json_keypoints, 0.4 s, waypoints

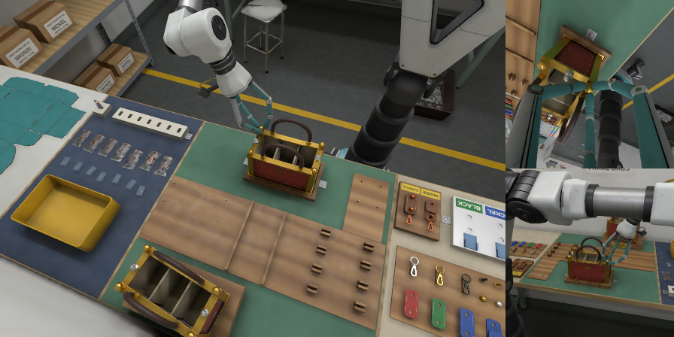R 335 -328 135, -7 40 -91, -99 -13 1, 12, tips 0 -13 199, 10 5 199, -11 6 199. Base. Camera 773 -84 740, -44 -28 -86, -49 87 -4
{"arm": {"points": [342.5, -376.0, 244.1, 350.5, -325.6, 134.3, 318.8, -329.8, 134.8], "thumb": [0.0, -12.9, 198.6], "index": [10.2, 5.3, 198.5], "middle": [-11.0, 6.4, 199.3]}, "base": [0.0, 0.0, 0.000]}

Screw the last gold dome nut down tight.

{"arm": {"points": [341.8, -376.0, 243.6, 340.1, -334.9, 130.4, 328.9, -320.0, 137.7], "thumb": [0.0, -9.8, 197.4], "index": [4.9, 4.7, 196.8], "middle": [-6.8, 1.4, 196.9]}, "base": [0.0, -0.2, 0.000]}
